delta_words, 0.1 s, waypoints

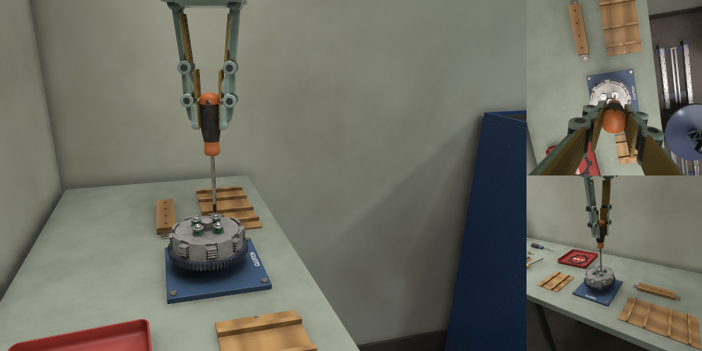R -85 120 668, 0 100 0, 100 0 -6, 31. Base. Camera 395, 0 32 95, 100 0 0

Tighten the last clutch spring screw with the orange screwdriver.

R right 0 ccw 20 close 9 B500500500
